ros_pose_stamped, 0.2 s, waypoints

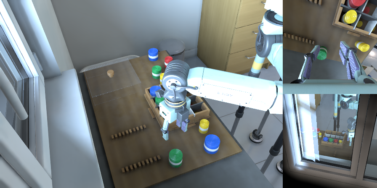R 708 111 114, 0 -1 -100, -97 -24 1, 60. Base. Camera 950 540 781, -22 -68 -70, -93 37 -7
pose: {position: {x: 0.7082, y: 0.1112, z: 0.1137}, orientation: {x: 0.787, y: -0.617, z: 0.001, w: 0.004}}
gripper: {position: 0.0604}
base: {forward: 0.0000, left: 0.0000, turn_left: 0.000}

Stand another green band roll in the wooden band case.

pose: {position: {x: 0.7316, y: 0.1717, z: 0.1040}, orientation: {x: 0.817, y: -0.576, z: -0.001, w: 0.000}}
base: {forward: -0.0006, left: 0.0001, turn_left: 0.000}
